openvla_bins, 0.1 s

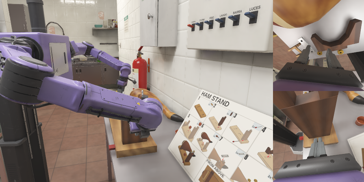R 7 166 739, -16 47 87, 97 -7 22, 3. L -129 30 1405, -24 91 34, -28 27 -92, 55. Base. Camera 469, -1 -97 -25

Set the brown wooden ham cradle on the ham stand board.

128 128 128 128 128 128 17 132 130 118 127 116 120 148 128 128 128
